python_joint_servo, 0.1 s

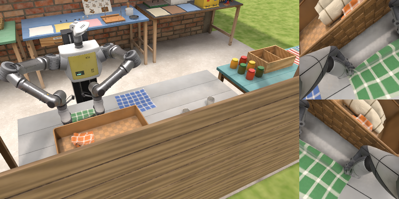R joints 102 68 -114 108 -87 53 -123, 526 -228 24, -42 0 -91, 91 0 -42, 0, tips 17 43 135, 25 50 134, 9 54 136, -11 51 131. L joints 101 35 -98 95 -88 65 -100, 524 -21 24, -43 0 -90, -90 0 43, 0, tips 17 -44 135, 26 -55 136, 9 -53 137, -11 -51 132. Torso joints 566. Base. Camera 1845 -213 1188, -71 33 -62, 42 91 0
right.servo_j([1.786, 1.185, -1.982, 1.877, -1.522, 0.930, -2.152])
right.gripper.move(0.000)
right.move_thumb(0.017, 0.043, 0.135)
right.move_index(0.025, 0.050, 0.134)
right.move_middle(0.009, 0.054, 0.136)
right.move_ring(-0.011, 0.051, 0.131)
left.servo_j([1.759, 0.613, -1.714, 1.652, -1.539, 1.138, -1.753])
left.gripper.move(0.000)
left.move_thumb(0.017, -0.044, 0.135)
left.move_index(0.026, -0.055, 0.136)
left.move_middle(0.009, -0.053, 0.137)
left.move_ring(-0.011, -0.051, 0.132)
torso.move(0.566)
base.move(0.000, 0.000, 0.000)

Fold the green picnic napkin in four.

right.servo_j([1.786, 1.186, -1.983, 1.878, -1.523, 0.930, -2.151])
right.move_thumb(0.021, 0.076, 0.119)
right.move_index(0.020, 0.036, 0.127)
right.move_middle(0.006, 0.043, 0.130)
right.move_ring(-0.011, 0.053, 0.131)
left.servo_j([1.760, 0.613, -1.714, 1.652, -1.539, 1.138, -1.752])
left.move_thumb(0.021, -0.076, 0.119)
left.move_index(0.020, -0.037, 0.128)
left.move_middle(0.006, -0.043, 0.131)
left.move_ring(-0.011, -0.053, 0.132)
